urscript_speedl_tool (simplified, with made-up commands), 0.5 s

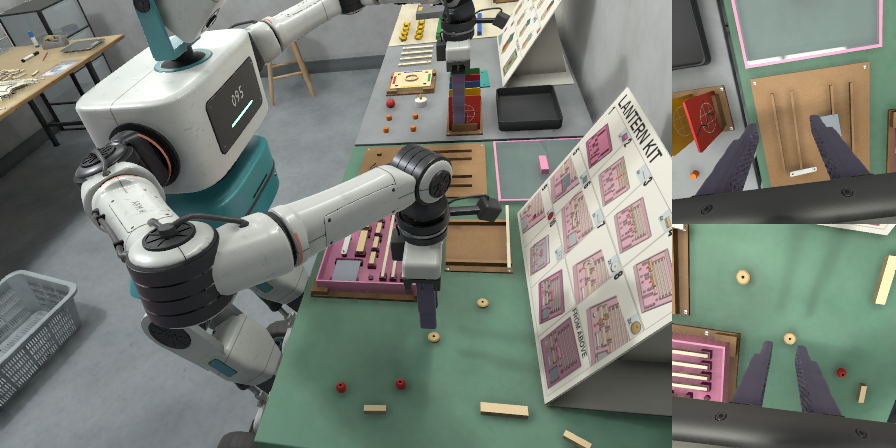R 48 592 496, 0 100 1, -20 1 -98, 30. L 197 524 1012, 0 100 0, -20 0 -98, 67. Base. Camera 647, -10 62 78, 99 16 0

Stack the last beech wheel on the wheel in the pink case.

right: speedl(in_tool([0.010, 0.013, 0.010, 0.00, 0.00, 0.00]), a=5)
right: rq_move(195)
left: speedl(in_tool([0.000, 0.000, 0.000, 0.00, 0.00, 0.00]), a=5)
left: rq_move(122)
set_base([0.000, 0.000, 0.000])
